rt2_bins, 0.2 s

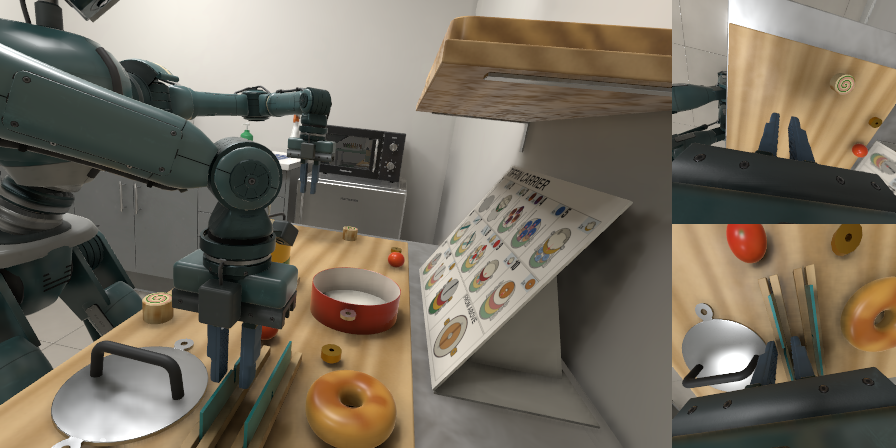R 511 -282 865, 0 1 -100, 100 0 0, 20. L 434 302 964, 1 0 -100, 100 0 1, 14. Base. Camera 650 -600 1127, -14 96 -26, 98 18 11

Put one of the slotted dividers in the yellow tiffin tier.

0 128 128 128 128 128 128 254 128 128 128 128 128 128 222 128 128 128
